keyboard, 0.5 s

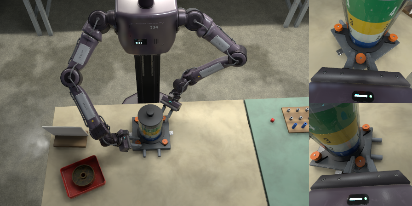R -92 1592 769, 75 64 20, 25 0 -97, 32. L 48 1592 924, -44 65 -62, -82 0 58, 32. Base. Camera 1643, 0 84 54, 100 0 0

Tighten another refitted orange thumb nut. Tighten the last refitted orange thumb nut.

R> f1 x32 L> w1 x32
